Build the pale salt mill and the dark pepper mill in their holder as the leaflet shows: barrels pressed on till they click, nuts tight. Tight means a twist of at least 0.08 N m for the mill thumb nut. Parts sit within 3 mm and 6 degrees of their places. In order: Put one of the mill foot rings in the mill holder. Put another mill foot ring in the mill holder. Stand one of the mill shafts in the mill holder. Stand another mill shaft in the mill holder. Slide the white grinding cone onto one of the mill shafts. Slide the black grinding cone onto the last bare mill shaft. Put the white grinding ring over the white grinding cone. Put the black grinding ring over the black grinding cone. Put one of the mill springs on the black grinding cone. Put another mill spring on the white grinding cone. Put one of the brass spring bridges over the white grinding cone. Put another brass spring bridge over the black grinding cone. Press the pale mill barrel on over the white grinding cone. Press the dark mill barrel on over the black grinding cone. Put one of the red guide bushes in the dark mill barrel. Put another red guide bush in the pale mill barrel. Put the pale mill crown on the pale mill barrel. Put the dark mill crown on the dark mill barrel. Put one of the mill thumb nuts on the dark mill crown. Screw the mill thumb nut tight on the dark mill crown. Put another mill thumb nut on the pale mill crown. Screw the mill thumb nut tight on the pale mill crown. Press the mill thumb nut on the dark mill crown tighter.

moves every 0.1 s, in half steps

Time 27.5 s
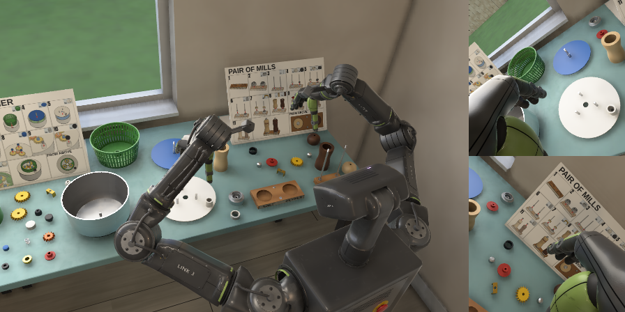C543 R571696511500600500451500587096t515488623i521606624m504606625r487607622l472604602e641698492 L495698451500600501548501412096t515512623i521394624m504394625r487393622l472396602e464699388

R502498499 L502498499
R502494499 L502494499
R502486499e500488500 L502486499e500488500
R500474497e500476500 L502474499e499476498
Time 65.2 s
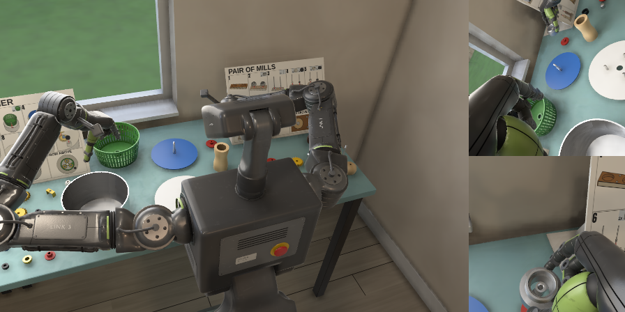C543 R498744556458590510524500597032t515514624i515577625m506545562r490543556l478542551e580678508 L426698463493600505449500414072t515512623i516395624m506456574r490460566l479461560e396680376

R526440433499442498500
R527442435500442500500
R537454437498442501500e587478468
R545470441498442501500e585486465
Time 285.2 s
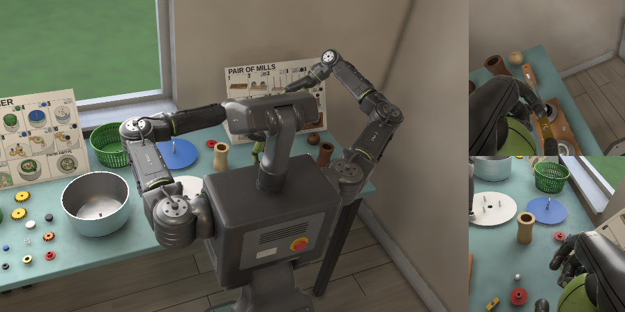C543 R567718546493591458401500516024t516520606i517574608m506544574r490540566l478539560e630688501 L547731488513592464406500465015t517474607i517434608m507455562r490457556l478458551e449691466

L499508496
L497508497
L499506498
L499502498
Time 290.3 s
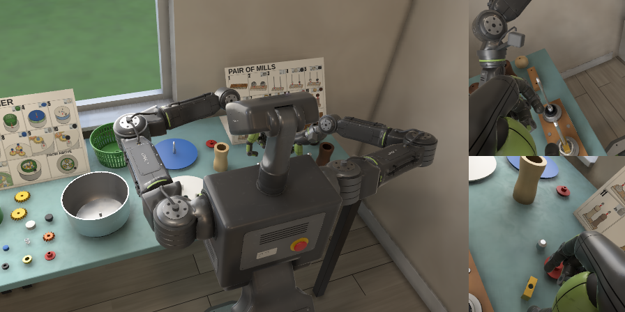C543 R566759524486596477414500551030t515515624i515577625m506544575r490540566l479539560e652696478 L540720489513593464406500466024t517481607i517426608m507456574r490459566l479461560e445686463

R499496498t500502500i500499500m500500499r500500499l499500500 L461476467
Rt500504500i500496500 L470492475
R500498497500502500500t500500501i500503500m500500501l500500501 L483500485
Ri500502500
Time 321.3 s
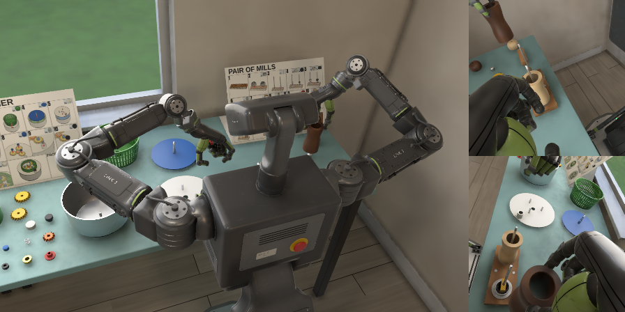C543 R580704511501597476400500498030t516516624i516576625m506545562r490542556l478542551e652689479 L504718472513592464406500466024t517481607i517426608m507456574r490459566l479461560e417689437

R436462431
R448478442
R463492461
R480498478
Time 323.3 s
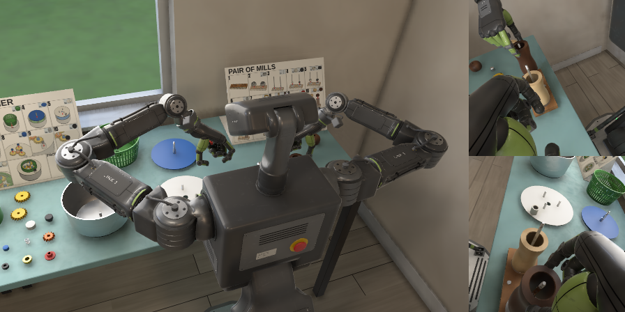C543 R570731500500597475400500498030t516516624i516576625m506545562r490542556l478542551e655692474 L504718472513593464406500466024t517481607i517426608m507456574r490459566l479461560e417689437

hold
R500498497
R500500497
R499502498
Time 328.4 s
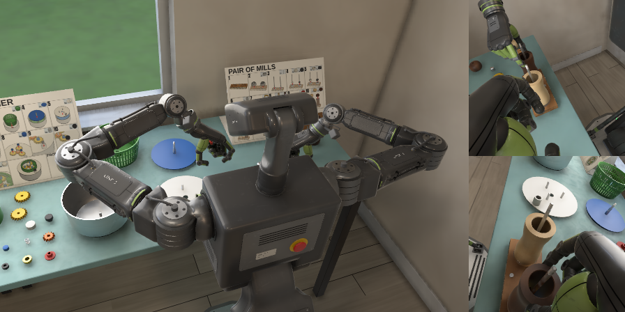C543 R570741500500597476400499498029t517517625i518578626m506544564r490543556l478542551e656693473 L504718472513593464406500466024t517481607i517426608m507456574r490459566l479461560e417689437

Rt499477500i498523499m500501508r500497505
Rt500475499i499525497m500500506r500498505l501498507
Rt500480498m500500506r500499503
Rt499488497r500500502
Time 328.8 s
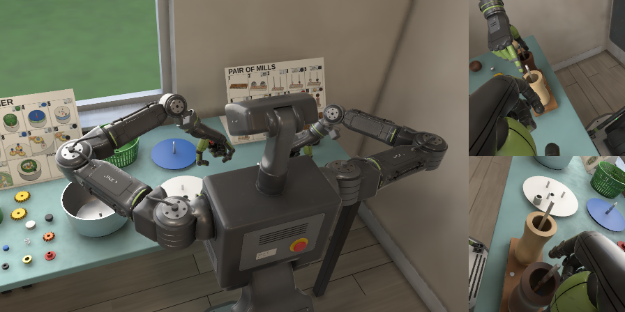C543 R570742500500597476400499498065t516494625i516603625m506544572r490541562l479539557e656693473 L504718472513592464406500466024t517481607i517426608m507456574r490459566l479461560e417689437

Ri499503499r500500502
Ri500503499r500500502l500500501
Rr500500502
Rr500500502
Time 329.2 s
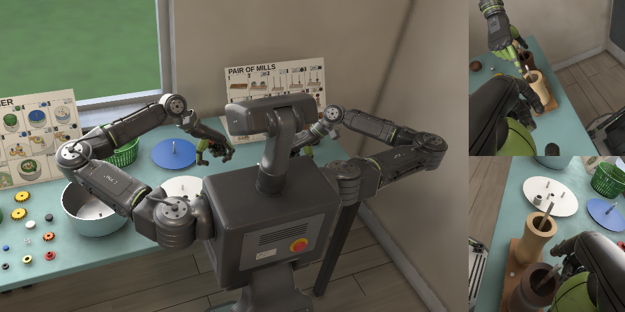C543 R570742500500597476400499498072t515488623i515606624m506544574r490541564l478539559e656693473 L504718472513593464406500466024t517481607i517426608m507456574r490459566l479461560e417689437

R499496498
R498492501
R498486504
R497482513
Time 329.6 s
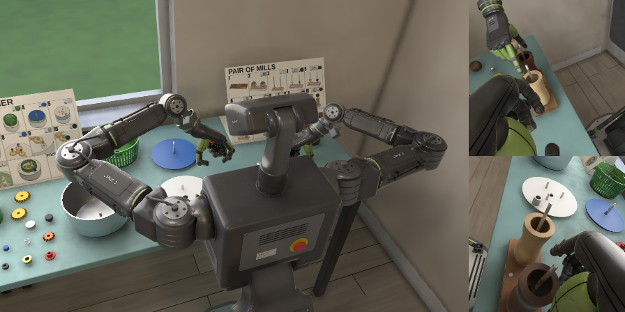C543 R570741501500597476400499498072t515488623i515606624m506544574r490541565l478539559e655693473 L504718472513593464406500466024t517481607i517426608m507456574r490459566l479461560e417689437

R495482525499502498500
R488496543499504498500
R481514559500508500500t500511502i499495502
R477536573499510498500t500516500i499488501
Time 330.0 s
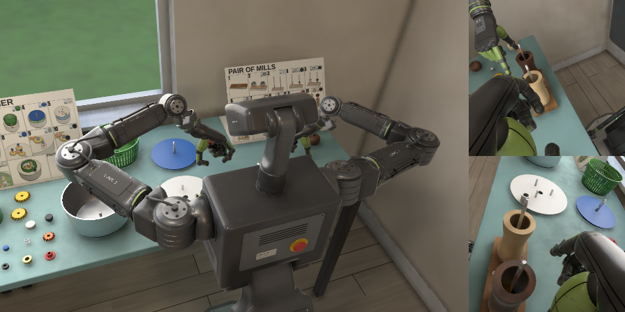C543 R568740510499597475400499501070t515489623i515605624m506544574r490541565l478539559e651694480 L504718472513593464406500466024t517481607i517426608m507456574r490459566l479461560e417689437

R471552582499512498500t500516498i500489501
R470560586498514501500t500511494i500487496
R473562584498512501500t500511487i500488488e452524549
R477556570500510500500t501510485i501486483e454522542
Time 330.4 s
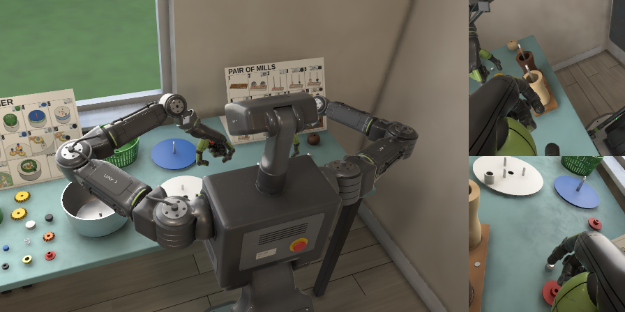C543 R561753529497596472401500510042t515509618i515586621m506544574r490541565l478539559e641700491 L504718472513593464406500466024t517481607i517426608m507456574r490459566l479461560e417689437

R482546554502508499500t501512488i501489486e461516534
R486532534502506499500t502512494i502490493e474514521
R493518516502504499500t500507499i500496500
Rt500505498i501494498m500500499r500500499
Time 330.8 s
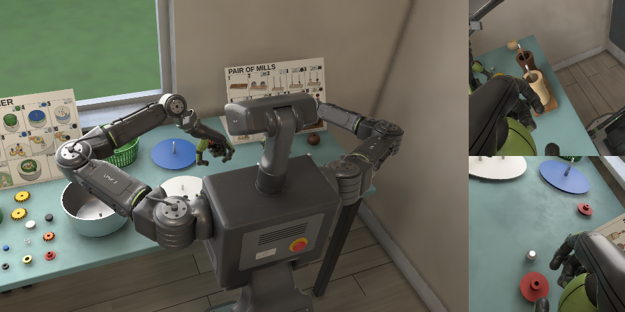C543 R558761537496596472401500515023t517521607i516574608m506544574r490541565l478539559e635703496 L504718472513593464406500466024t517481607i517426608m507456574r490459566l479461560e417689437

Rt500500499i500496500m500499500r500500501
R499498498i501496499
Rt500500501i500498501m500500501
Rt501504499i501495498m500500499r500500499
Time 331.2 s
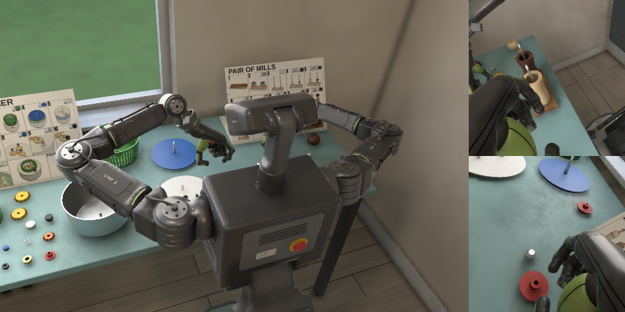C543 R558762538496596472401500515018t517523606i517569607m506543574r490541566l478539559e635703496 L504718472513593464406500466024t517481607i517426608m507456574r490459566l479461560e417689437

R497500497t500502500i500499500m500501500r500499500
R491516492501500502500t501506498i501494498m500500499r500500499l500500499
R484532487t500500501i500501501m500500501r500500501l500500501
R486536489t500501500i500499500m500500499r500500499l501500500
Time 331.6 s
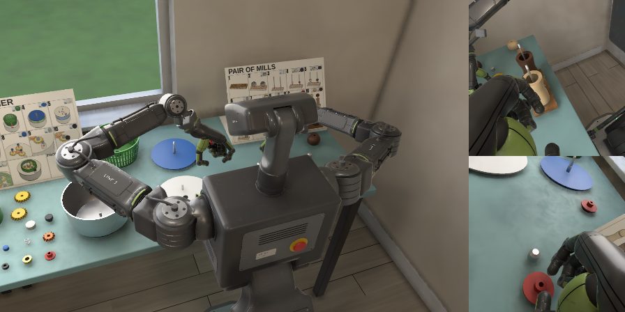C543 R556766536495596473401500515012t517527606i518566607m506543574r490540566l478539559e634705497 L504718472513593464406500466024t517481607i517426608m507456574r490459566l479461560e417689437

R492528493t500499501i499502501m500500501r500500501
R496514495t500501500i500498500m500501500r500500499
Ri500500501m500500501r500500501
R500498497
Rt500505500i500496500
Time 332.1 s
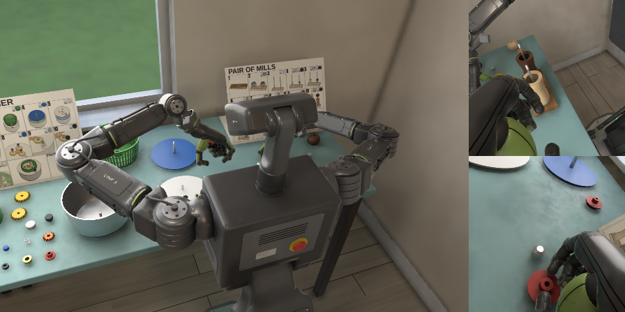C543 R555770536495596473401500515012t517528606i518566608m506544574r490540566l479539559e633707497 L504718472513593464406500466024t517481607i517426608m507456574r490459566l479461560e417689437

hold
Ri500495500
Ri500495500
Rt500501500i500495500
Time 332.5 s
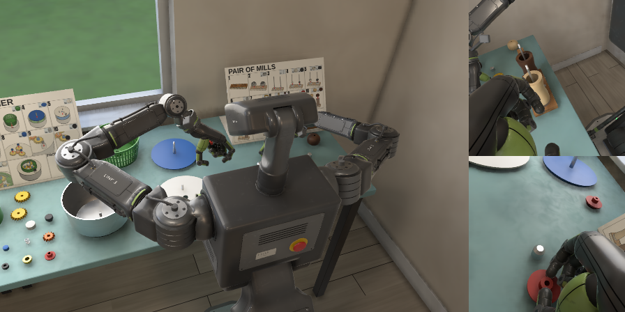C543 R555770536495596473401500515005t517532606i518561608m506543574r490540566l479539559e633707497 L504718472513593464406500466024t517481607i517426608m507456574r490459566l479461560e417689437

Rt500502500i500495500
Rt500499499i500499499r500500499
Rt501502498i501498498m500500498r500500498l500500499
Rt501504498i501496497m500500497r500500497l500500497
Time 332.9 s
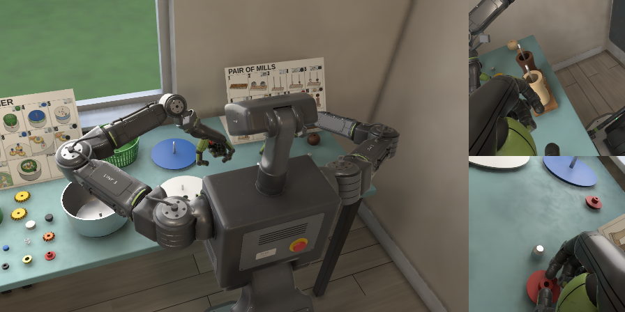C543 R555770536495596473401500515004t518532605i518559607m506544573r490540565l479539559e633707497 L504718472513593464406500466024t517481607i517426608m507456574r490459566l479461560e417689437

Rt501505498m500500497r500500497
Rt500505498i501494497m500500497r500500497
Rt500505498i501493497m500500497r500500497l501500498
Rm500500497r500500497l501501498
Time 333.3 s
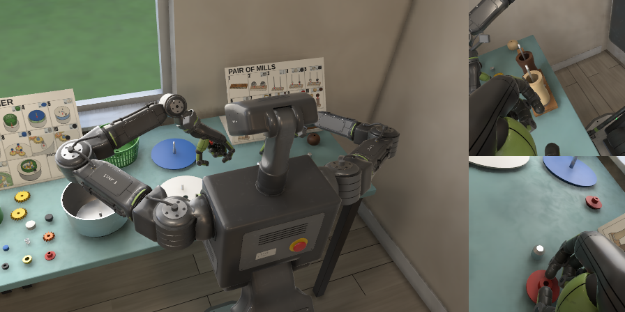C543 R555769536495596473401500515003t518533606i518559608m506544569r490540562l479539556e633707497 L504718472513593464406500466024t517481607i517426608m507456574r490459566l479461560e417689437

Rm500500497r500500497l500501498
Rt500504498i501494497m500500497r500500497l500500498
Rt500501499i501496498m500500497l500500498
R500492497m500501498r499501499l500501499
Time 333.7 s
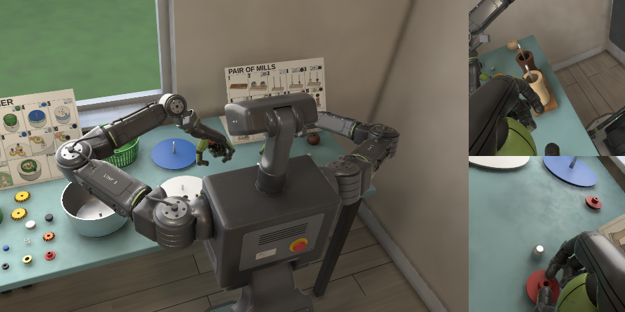C543 R555769536495596473401500515003t518533606i518559608m506544566r491540559l479540553e633707497 L504718472513593464406500466024t517481607i517426608m507456574r490459566l479461560e417689437

R501484494r499502500
R504464486500498500500m500500501
R508446475500496500500
R517428461500494500500
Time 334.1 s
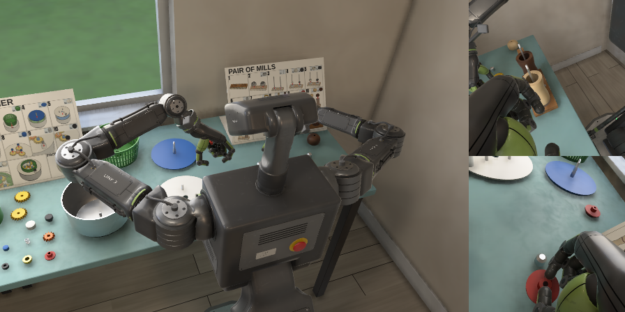C543 R557761532496596473401500513003t518533606i519559608m506544566r490541559l479541553e636704495 L504718472513592464406500466024t517481607i517426608m507456574r490459566l479461560e417689437

R523414448500492500500t499502499l500499501
R526406440500490500500e541464464
R528402436500488500500t500503499i501495498m500500499r500501499l501500500e536460465
R527404435498488501500t500504498m500501498r500501498l500501499
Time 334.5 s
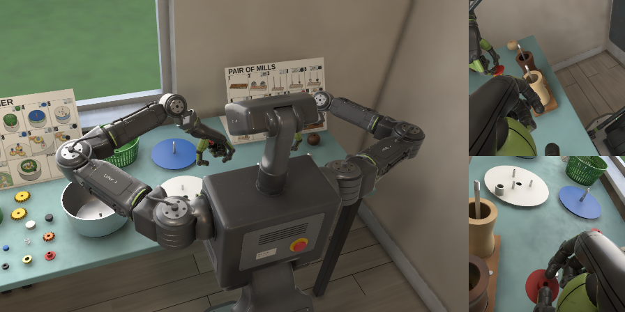C543 R563741520498596474400499506003t518533606i519559608m506544566r490542559l479541553e645696487 L504718472513593464406500466024t517481607i517426608m507456574r490459566l479461560e417689437

R527408435497488500500i500494497l500501498
R525422441497490500500t500505497m500501498r500501498
R518440452497492500500i501493496m500500498
R511462466l500500499
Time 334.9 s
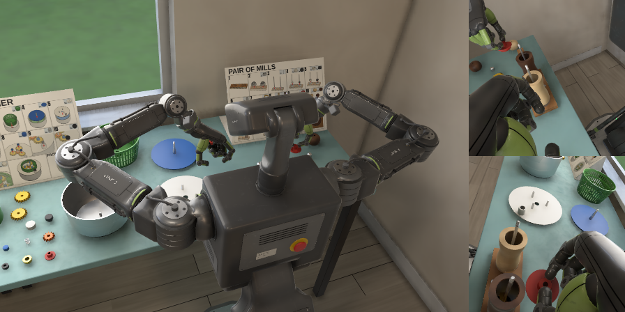C543 R569726508500596473400499499004t518533606i518559608m506545563r490543557l478541552e651692480 L504718472513593464406500466024t517481607i517426608m507456574r490459566l479461560e417689437

R505480478500496500500m500500499
R501490489500498500500i501494497r500500499
Rt500502498i501496498
Rt500502499i501497498m500500502r500499501l501500501
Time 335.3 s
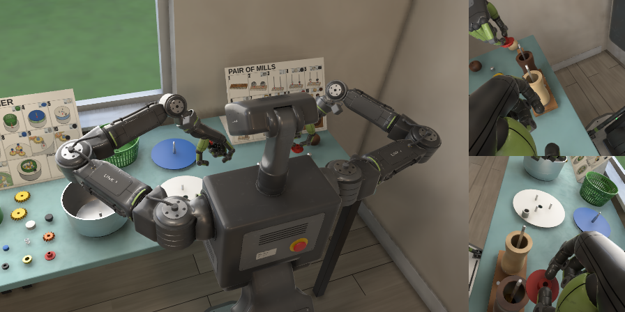C543 R569725507500596473400499498004t518533606i518559608m506545563r490543556l478541551e652692479 L504718472513592464406500466024t517481607i517426608m507456574r490459566l479461560e417689437

Rm500499503r500499502l501499502
R499498496r500499503
R499498493499500498500
R498500488500500497500
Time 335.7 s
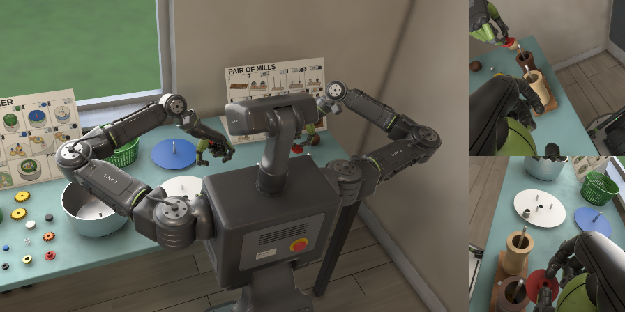C543 R569725506501596472400500498003t518533607i519559608m506544566r490542559l478540553e652692479 L504718472513593464406500466024t517481607i517426608m507456574r490459566l479461560e417689437

R497500487500500497500
R497498487499500496500
R499498486499500496500
R499498486500500497500
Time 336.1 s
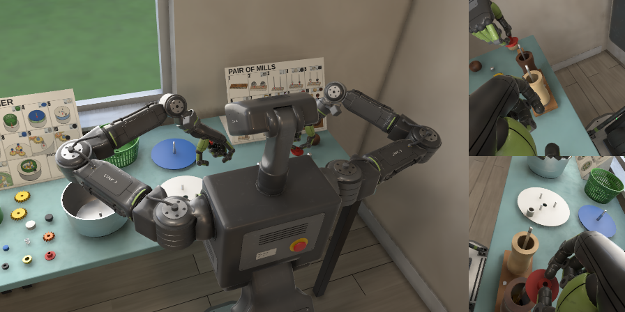C543 R569725503503596472400503498003t518533607i519559608m506544566r490542559l478540553e652692479 L504718472513593464406500466024t517481607i517426608m507456574r490459566l479461560e417689437

R497498487500500497500
R498498488499500496500
R497500487
R497500487500500497500
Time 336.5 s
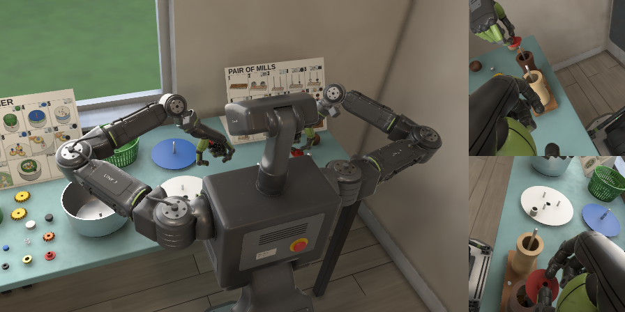C543 R569725501506596471400505498003t518533607i519559608m506544566r490542559l478540553e652691478 L504718472513593464406500466024t517481607i517426608m507456574r490459566l479461560e417689437

R499498486499500496500
R498498488
R498502491
R498508494
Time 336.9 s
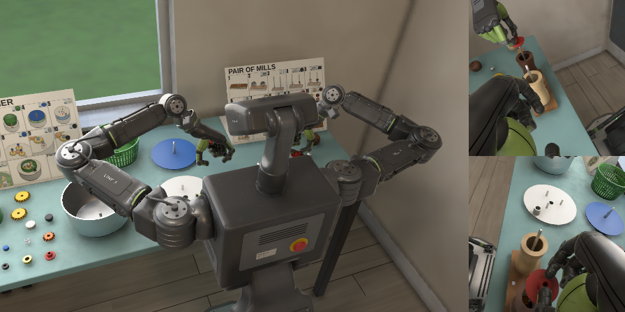C543 R569726499507595471400507498003t518533607i519559608m506544566r490542559l478540553e652691478 L504718472513593464406500466024t517481607i517426608m507456574r490459566l479461560e417689437

R497508497
R499508498
R500504497502500499500
R500500497
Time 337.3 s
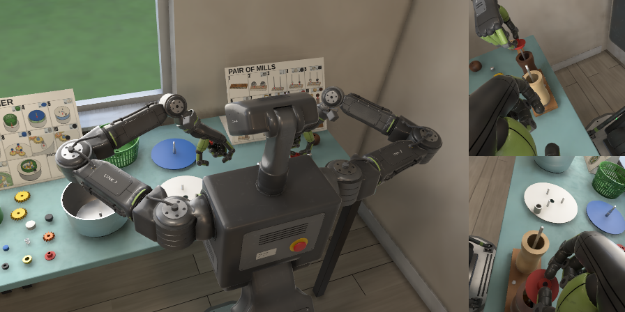C543 R569728499508596471400507498003t518533607i519559608m506544566r490542559l478540553e653692478 L504718472513593464406500466024t517481607i517426608m507456574r490459566l479461560e417689437

hold
hold
R499516498
R502534499
R503542497
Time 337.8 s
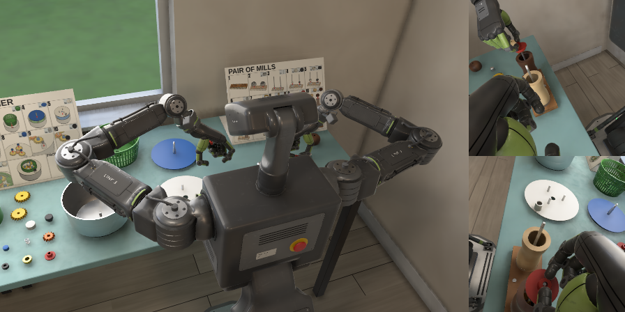C543 R569732500508596471400507498003t518533607i519559608m506544566r490542559l478540553e653692478 L504718472513593464406500466024t517481607i517426608m507456574r490459566l479461560e417689437

R500536497
R500522497
hold
hold
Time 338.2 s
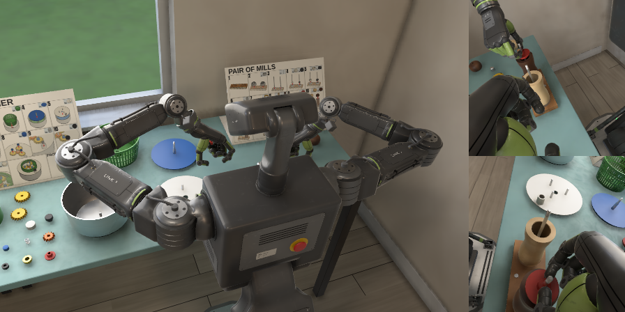C543 R570737500508595471400507498003t518533607i519558608m506544566r490542559l478540553e653693477 L504718472513593464406500466024t517481607i517426608m507456574r490459566l479461560e417689437

hold
R497498497
R497500497
R499502498
R499504498
